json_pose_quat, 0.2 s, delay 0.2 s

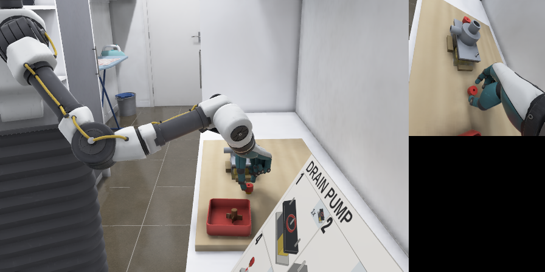R 518 -430 943, 0 1 -100, 85 52 0, 21, tips 15 22 124, 15 72 125, 7 44 74, -10 40 66, -21 39 60. Base. Camera 80 -1206 1390, 35 87 -33, 92 -38 -3
{"arm": {"position": [0.518, -0.430, 0.943], "rotation": [0.002, -0.490, -0.872, -0.002], "gripper": 0.021, "thumb": [0.015, 0.022, 0.124], "index": [0.015, 0.072, 0.125], "middle": [0.007, 0.044, 0.074], "ring": [-0.010, 0.040, 0.066], "little": [-0.021, 0.039, 0.060]}, "base": [0.000, 0.000, 0.000]}

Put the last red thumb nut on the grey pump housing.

{"arm": {"position": [0.518, -0.431, 0.933], "rotation": [0.001, -0.491, -0.871, -0.001], "gripper": 0.012, "thumb": [0.015, 0.028, 0.124], "index": [0.015, 0.066, 0.125], "little": [-0.021, 0.039, 0.059]}}
